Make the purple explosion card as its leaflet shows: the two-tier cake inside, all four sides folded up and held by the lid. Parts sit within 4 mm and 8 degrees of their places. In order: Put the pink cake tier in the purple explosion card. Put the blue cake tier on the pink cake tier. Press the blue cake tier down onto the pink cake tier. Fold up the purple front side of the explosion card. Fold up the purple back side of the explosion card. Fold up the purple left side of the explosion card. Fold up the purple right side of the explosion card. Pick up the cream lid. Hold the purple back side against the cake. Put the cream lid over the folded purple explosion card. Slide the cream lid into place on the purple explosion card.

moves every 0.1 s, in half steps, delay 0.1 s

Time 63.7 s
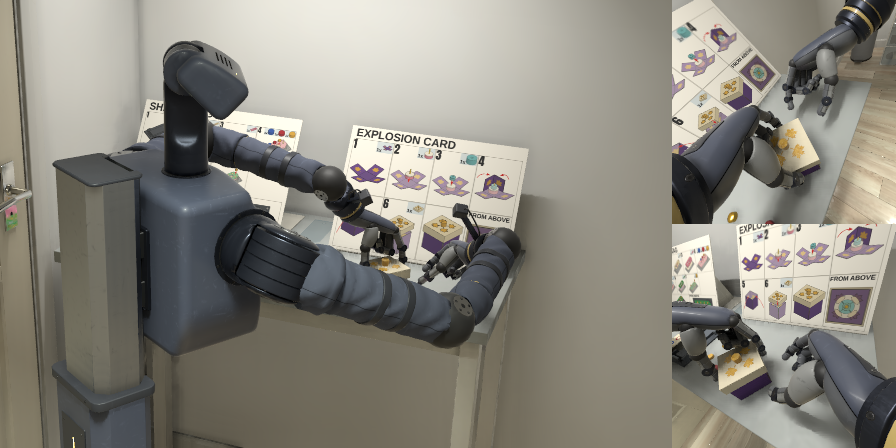C521 R557711738429568516522500598030t515515625i515578625m506544574r490540566l479539560e555687635 L536712743515597479416502446054t516501624i515408625m506455563r490457556l478458551e434655772

Lm500500506r500501503l500501502
Li500497500m500500506r500502506l500502505
Lm500500506r500501504l500501504
L500498500t499502500i500498500r500500504
R500492494 L498490502i500498500m500500503r500500502l501500502
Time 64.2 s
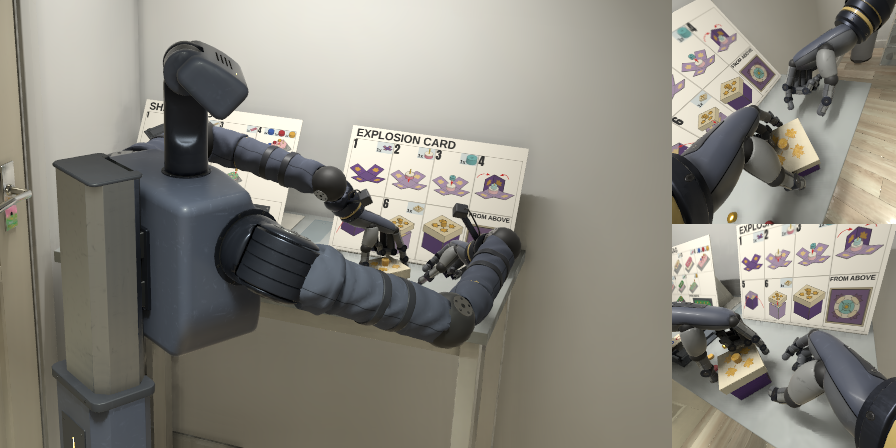C521 R557711738429568516522500598030t515515625i515578625m506543574r490540566l479539560e555687635 L536712743515597479416502447061t515505624i515402625m507456572r490459562l478461556e434655772

R501484486 L494480504t500501500r500500502
R503478480 L488462509r500500502l500500502
R503474476 L481446513m500500501r500500502e474466505
R505468472 L465438520r500501501
R504464468e518484467 L449436523r500501501
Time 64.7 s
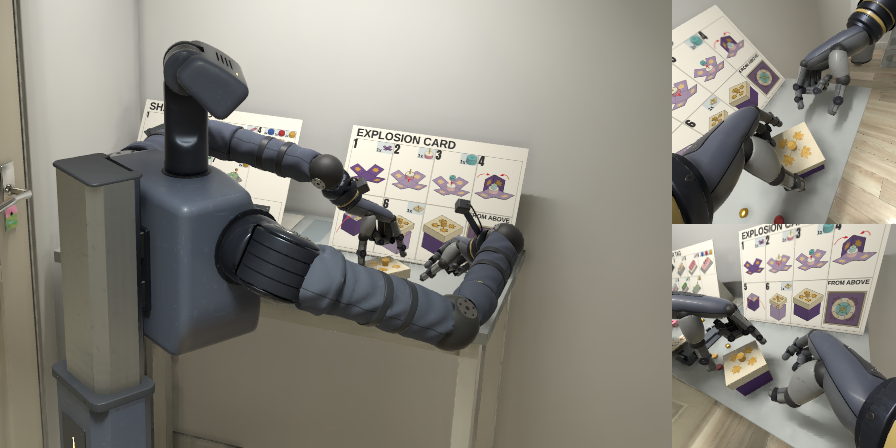C521 R558706734429568516522500598030t515515625i515578625m506544574r490540566l479539560e557686629 L533702746516597479416502446064t515507624i515400625m506456574r490459565l478461559e428648774

R504464470e516484469 L439436527
R505470474 L439438525
R503476480 L453452520
R501482484 L471470513
R504490492 L486486507
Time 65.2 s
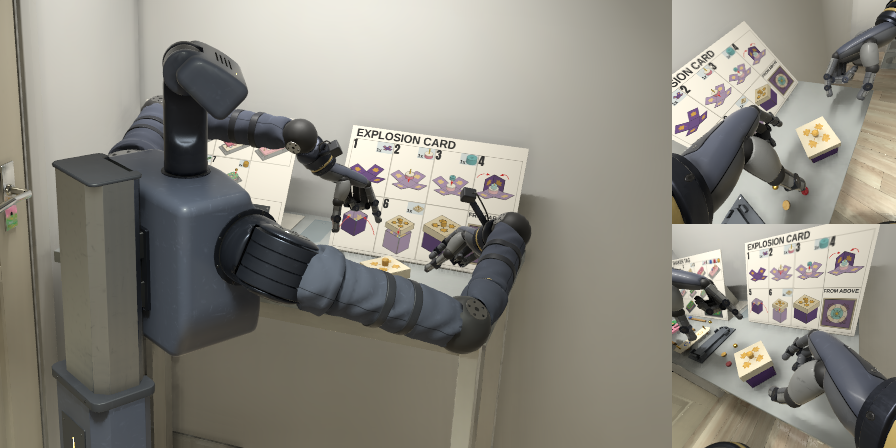C521 R559698727429568516522500598030t515515625i515578625m506543574r490540566l479539560e560683623 L519688752516597480416503446064t515507624i515400625m506456574r490460566l478461559e413644775

hold
R500500500
hold
hold
hold
